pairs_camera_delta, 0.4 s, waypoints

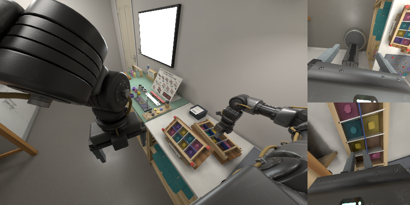R 450 229 712, 0 80 60, 94 -21 27, 24. L -90 143 314, 0 80 60, 91 -24 32, 110. Base. Camera 1588, 0 -80 -60

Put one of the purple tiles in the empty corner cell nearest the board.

R: position x=+2 y=+1 z=-1 | L: position x=+1 y=+0 z=+0 | base forward=+0 left=+0 turn_left=-8.6
